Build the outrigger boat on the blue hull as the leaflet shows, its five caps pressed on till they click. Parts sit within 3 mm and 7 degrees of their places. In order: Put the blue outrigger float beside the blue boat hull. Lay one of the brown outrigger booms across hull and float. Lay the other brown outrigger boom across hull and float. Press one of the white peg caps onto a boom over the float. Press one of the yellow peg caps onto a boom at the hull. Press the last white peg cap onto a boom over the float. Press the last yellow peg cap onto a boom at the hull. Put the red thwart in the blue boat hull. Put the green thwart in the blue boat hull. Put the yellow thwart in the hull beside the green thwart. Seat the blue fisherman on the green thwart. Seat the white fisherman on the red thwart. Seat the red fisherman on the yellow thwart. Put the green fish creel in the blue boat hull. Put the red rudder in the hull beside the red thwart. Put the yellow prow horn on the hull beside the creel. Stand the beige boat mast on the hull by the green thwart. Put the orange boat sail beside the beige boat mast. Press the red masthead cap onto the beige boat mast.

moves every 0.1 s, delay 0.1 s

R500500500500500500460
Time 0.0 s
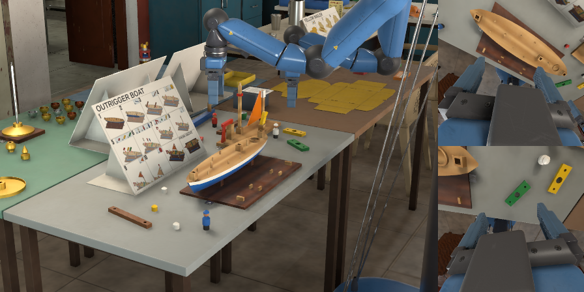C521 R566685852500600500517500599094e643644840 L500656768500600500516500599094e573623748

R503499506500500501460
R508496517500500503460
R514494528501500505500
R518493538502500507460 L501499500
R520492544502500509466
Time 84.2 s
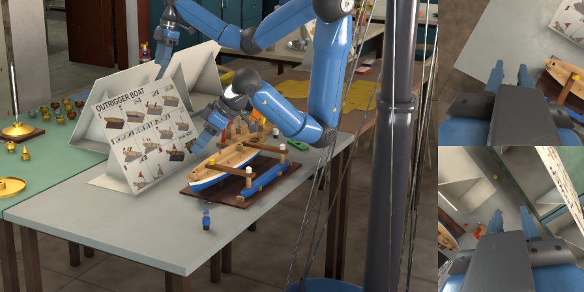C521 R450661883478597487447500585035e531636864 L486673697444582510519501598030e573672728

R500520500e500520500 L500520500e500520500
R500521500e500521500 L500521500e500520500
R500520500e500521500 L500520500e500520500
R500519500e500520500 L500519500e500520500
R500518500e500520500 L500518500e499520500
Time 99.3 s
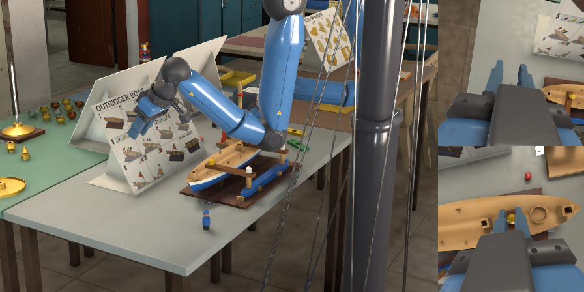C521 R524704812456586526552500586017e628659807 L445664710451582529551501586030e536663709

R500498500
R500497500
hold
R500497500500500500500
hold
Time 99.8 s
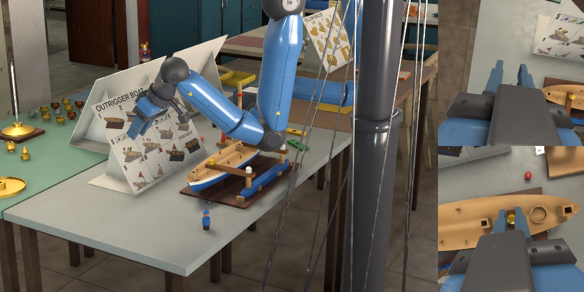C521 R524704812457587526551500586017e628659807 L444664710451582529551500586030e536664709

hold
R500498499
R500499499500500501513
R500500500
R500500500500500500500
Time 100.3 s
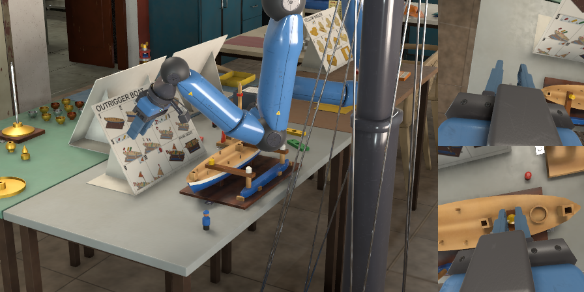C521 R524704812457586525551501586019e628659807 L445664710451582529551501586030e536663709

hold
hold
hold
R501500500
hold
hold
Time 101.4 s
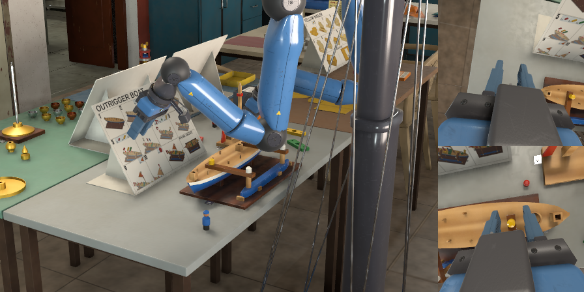C521 R519696819460589522548500588048e620661802 L445664710451582529551501586030e536663709

R469498539496494492500
R469500541496494491500
R470501540496494491500
R470504540496494491500
R471508539497494490482
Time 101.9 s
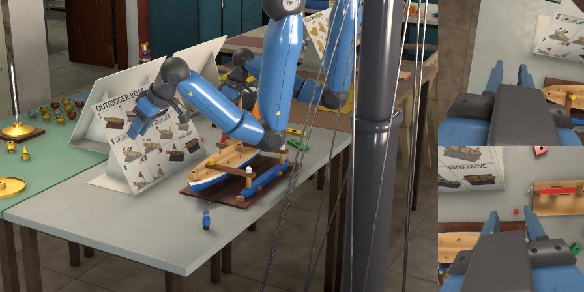C521 R502697841474596510537501593048e589663807 L444664710451582529551501586030e536663709

R471512538497493490500
R472516538498493490500
R473520537498494491500
R474524535498495492500
R477525530499495492500
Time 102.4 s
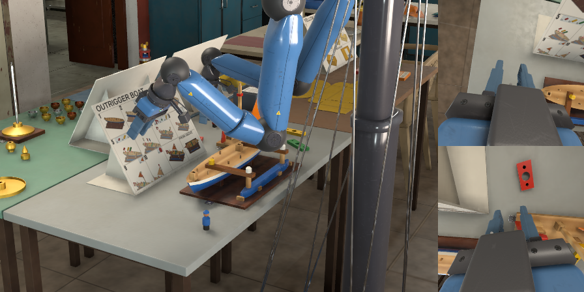C521 R487707862492600501525501597030e562654823 L444664710451582529551501586030e536663709

R480523526499496494518
R485519520500497496500
R489514514500498497500
R494507507
hold
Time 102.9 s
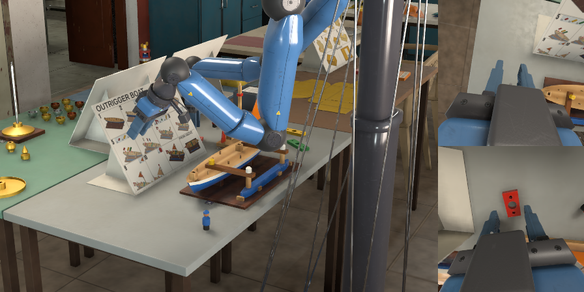C521 R479716872500600499520501598048e547642833 L444664710451582529551501586030e536663709

R501500500501500500500
hold
hold
hold
R500512500
R500524500
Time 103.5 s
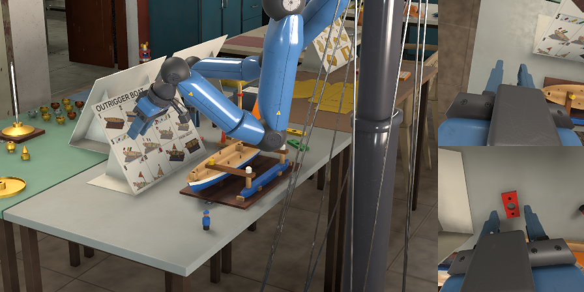C521 R479717872500600500520500598048e547642833 L445664710451582529551500586030e536663709

R500525500
R500520500500500501500
R501511500
hold
hold
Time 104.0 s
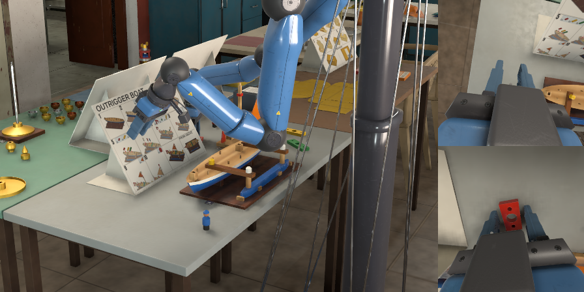C521 R479727872500600500520500598048e544639835 L444664710451582529551501586030e536663709

R500500499500500500472
hold
hold
hold
hold
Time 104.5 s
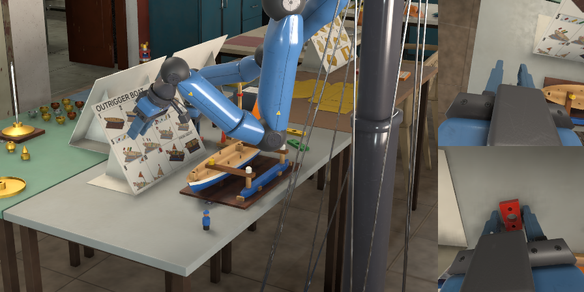C521 R479727872500600500520500598032e544639835 L444664710451582529551501586030e536663709

hold
hold
hold
R500488501
R500474501500501500500
R500462500500502500500
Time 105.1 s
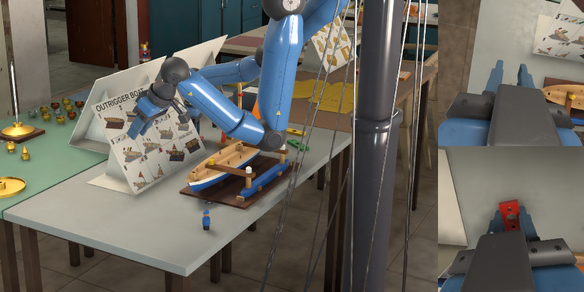C521 R479723873500600500520500598031e546641834 L444664710451582529551501586030e536663709

R501454499500502500500
R500449500500502500500
R500447500500503499500
R500446500500503500500
R499446500501503502500
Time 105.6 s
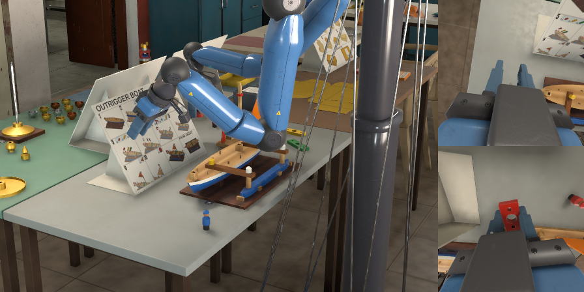C521 R480697872499600501525500597031e549644832 L445664710451582529551501586030e536663709

R498445501504503507500
R496445501506503512500
R496446497507503514500
R494448491506503514500
R491460476504503512500
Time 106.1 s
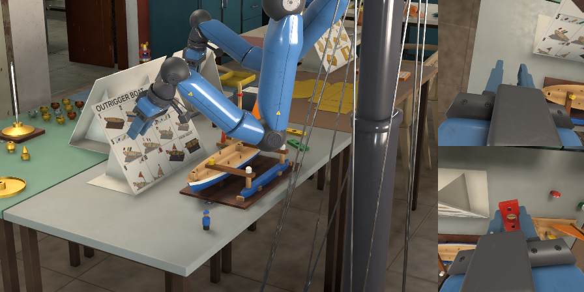C521 R478667872481598511531496595031e551646830 L445664710451582529551501586030e536663709

R488476461502503510500
R487495453498502505500
R488510450495502500500
R489518450494503497500
R490521451494503495500
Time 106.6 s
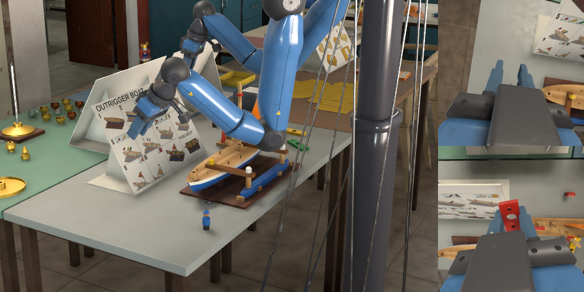C521 R471662849472595511536500593031e551649819 L445664710451582529551500586030e536663709

R491521451494503494500
R491521451495503493500
R491521451495502492500
R491521451496502491500
R492520451497503489500
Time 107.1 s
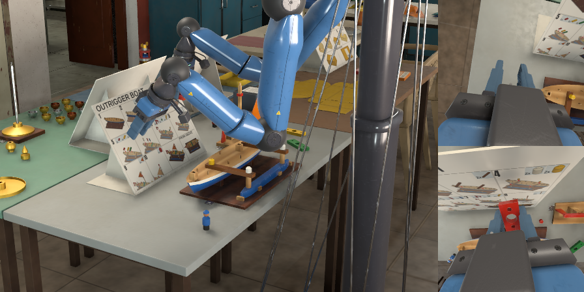C521 R466674821486599502542504591031e546647809 L445664710451582529551501586030e536663709

R493520452498503488500
R491520452499503492500
R490520452499503497500
R490520452499503500500
R490520453500503501500
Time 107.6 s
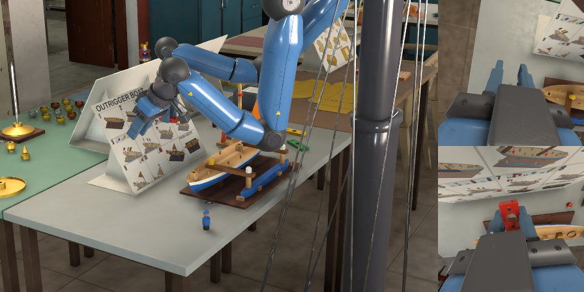C521 R461686795501600500548499588031e538641798 L444664710451582529551501586030e536663709

R490518457500502501500
R491516462499502501500
R492512470
R494509478
R497504489500500500500
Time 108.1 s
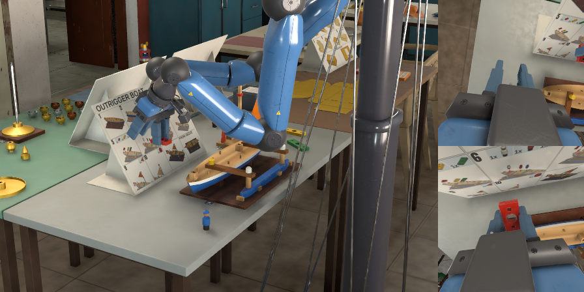C521 R455695774500600500551500586031e533635790 L444664710451582529551501586030e536663709

R500500497
hold
hold
hold
hold
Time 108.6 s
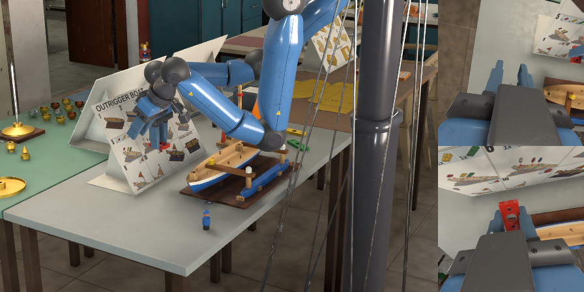C521 R455696772500600500551500586031e533635789 L445664710451582529551501586030e536663709

B496500500
R500500500 B485500499
B470500499
B457500500
B449500500
